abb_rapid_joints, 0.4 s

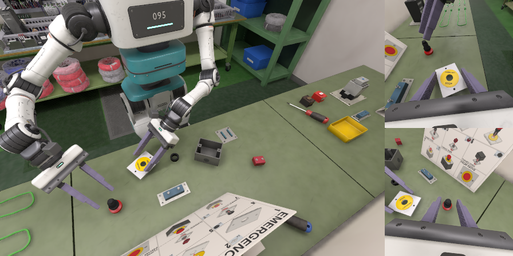R joints -8 56 11 105 -103 62 -30, 489 -391 95, 56 36 -75, 54 -84 0, 49. L joints 30 -4 -56 83 -135 59 -29, 399 -238 40, 9 -74 -66, -99 -11 -1, 78. Torso joints 380. Base. Camera 782 -267 638, -54 36 -76, 53 85 3
T_ROB_R: MoveAbsJ [-7.8,55.6,10.6,104.5,-103.3,61.8,-29.6], vmax, fine, tool0;
T_ROB_R: g_MoveTo 48.5;
T_ROB_L: MoveAbsJ [30.2,-3.9,-56.5,83.0,-135.4,58.6,-28.6], vmax, fine, tool0;
T_ROB_L: g_MoveTo 77.6;
Set_torso [380.1];
Set_base [0.0,0.0,0.0];

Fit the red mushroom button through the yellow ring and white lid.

T_ROB_R: MoveAbsJ [-10.5,54.5,12.6,105.7,-103.9,60.3,-29.6], vmax, fine, tool0;
T_ROB_L: MoveAbsJ [30.5,-4.2,-55.2,85.6,-136.6,61.4,-26.7], vmax, fine, tool0;
